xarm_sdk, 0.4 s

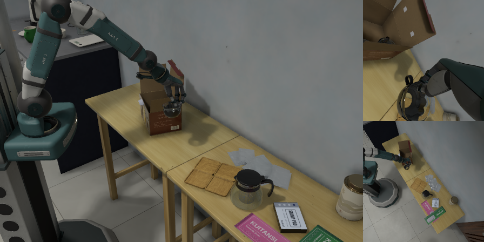R 564 170 232, 18 -26 -95, 73 68 -5, 0, tips 15 40 124, 21 51 126, 5 52 124. Base. Camera 550 -1075 923, 2 85 -53, 100 -3 -1
arm.set_servo_cartesian([563.9, 170.3, 231.8, -177.2, 18.0, 133.5])
arm.set_gripper_position(0)
arm.move_thumb(15.1, 40.2, 123.9)
arm.move_index(21.1, 50.6, 125.7)
arm.move_middle(4.7, 51.8, 124.4)
base.move(0.0, 0.0, 0.0)

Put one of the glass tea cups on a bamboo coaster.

arm.set_servo_cartesian([641.0, 80.6, 191.4, -178.3, 18.7, 122.7])
arm.move_thumb(19.6, 64.9, 112.0)
arm.move_index(19.2, 32.6, 117.1)
arm.move_middle(4.9, 46.8, 121.8)
